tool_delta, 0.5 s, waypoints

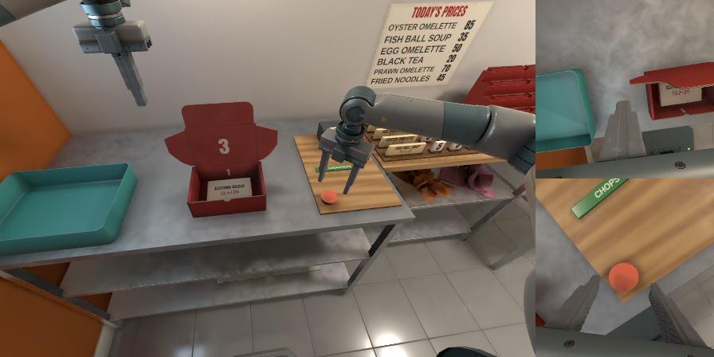R 204 516 475, 0 100 0, 79 0 -61, 74. L -324 281 549, 0 100 0, 99 0 12, 0. Base. Head -7 46. Camera 1429, 0 72 69, 100 0 0

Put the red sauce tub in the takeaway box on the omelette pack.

R498500565500500500500 L500500500500500500501 B500500500
